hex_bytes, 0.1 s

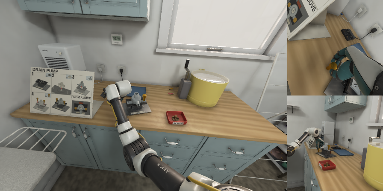R -159 457 542, 0 100 0, -53 0 85, 20, tips 15 30 124, 24 65 125, 6 64 125, -10 40 60, -21 40 54. Base. Head -32 28. Camera 504, 3 55 83, 100 -5 0

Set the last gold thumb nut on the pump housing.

7FD80279A800800800F158008008008008008008008008008008008007F38037F0800800800800800
